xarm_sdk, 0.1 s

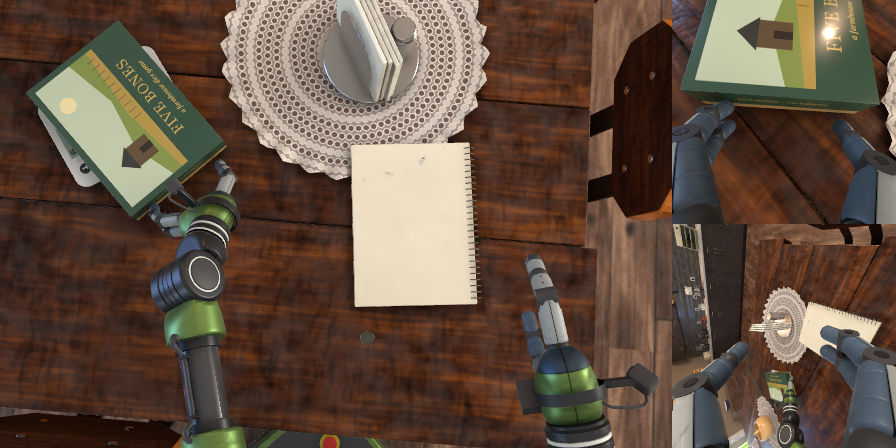R 544 244 353, 51 61 -61, -16 -62 -77, 79, tips 0 -48 146, 12 47 147, -12 48 146. L 308 670 38, 0 64 -77, 100 0 0, 109, tips 0 63 145, 12 -62 147, -12 -62 147. Camera 362 384 1056, 9 9 -99, 76 -65 1
right.set_servo_cartesian([544.1, 243.5, 352.8, -128.4, -12.3, -29.9])
right.set_gripper_position(532)
right.move_thumb(0.0, -48.3, 145.5)
right.move_index(11.5, 47.5, 146.5)
right.move_middle(-11.5, 48.1, 146.3)
left.set_servo_cartesian([308.3, 670.4, 38.0, -179.9, -39.9, 89.7])
left.set_gripper_position(732)
left.move_thumb(0.0, 63.4, 145.5)
left.move_index(11.5, -62.3, 146.7)
left.move_middle(-11.5, -62.3, 146.7)

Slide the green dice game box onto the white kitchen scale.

right.set_servo_cartesian([544.2, 243.7, 352.9, -128.3, -12.3, -29.9])
right.set_gripper_position(535)
right.move_thumb(0.0, -48.5, 145.5)
right.move_index(11.5, 47.8, 146.5)
right.move_middle(-11.5, 48.5, 146.3)
left.set_servo_cartesian([309.6, 674.2, 37.9, -179.9, -39.9, 89.6])
left.move_thumb(0.0, 64.1, 145.9)
left.move_index(11.5, -62.6, 147.0)
left.move_middle(-11.5, -62.2, 146.8)
